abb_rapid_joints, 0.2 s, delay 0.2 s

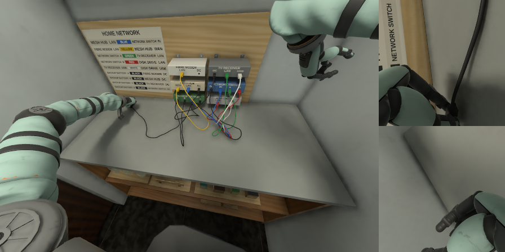R joints 128 42 -99 74 135 -142 -10, 601 -218 349, 38 -92 -7, -3 7 -100, 16, tips 13 20 105, 13 59 106, 6 37 62. L joints 73 74 -91 53 102 -12 -38, 660 604 20, 31 58 -76, -89 46 -1, 2, tips 12 -28 105, 14 -49 107, 5 -36 63. Torso joints 184. Base. Head 18 37. Camera 182 30 501, 63 25 -74, 31 -95 -6
T_ROB_R: MoveAbsJ [128.3,41.6,-99.0,73.7,135.0,-141.5,-10.3], vmax, fine, tool0;
T_ROB_R: g_MoveTo 15.7;
T_ROB_R: Set_thumb [13.2,19.8,104.5];
T_ROB_R: Set_index [12.7,59.4,105.6];
T_ROB_R: Set_middle [5.7,36.8,61.8];
T_ROB_L: MoveAbsJ [73.1,74.4,-91.2,52.8,102.2,-11.6,-37.9], vmax, fine, tool0;
T_ROB_L: g_MoveTo 1.6;
T_ROB_L: Set_thumb [12.4,-28.3,105.5];
T_ROB_L: Set_index [13.7,-48.9,106.9];
T_ROB_L: Set_middle [5.1,-36.1,62.6];
Set_torso [184.5];
Set_base [0.0,0.0,0.0];
Set_head [18.2,36.6];

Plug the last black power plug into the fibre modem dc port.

T_ROB_R: MoveAbsJ [128.3,41.7,-99.0,73.8,135.0,-141.5,-10.2], vmax, fine, tool0;
T_ROB_R: g_MoveTo 15.6;
T_ROB_R: Set_thumb [13.2,19.9,104.5];
T_ROB_R: Set_index [12.6,59.8,105.6];
T_ROB_R: Set_middle [5.7,37.1,61.5];
T_ROB_L: MoveAbsJ [73.8,85.4,-79.8,66.1,113.6,-22.5,-53.1], vmax, fine, tool0;
T_ROB_L: g_MoveTo 0.0;
T_ROB_L: Set_thumb [14.3,-40.7,100.8];
T_ROB_L: Set_index [15.4,-35.5,102.0];
T_ROB_L: Set_middle [5.1,-36.2,59.1];
Set_base [0.0,-0.1,0.0];
Set_head [18.1,36.6];
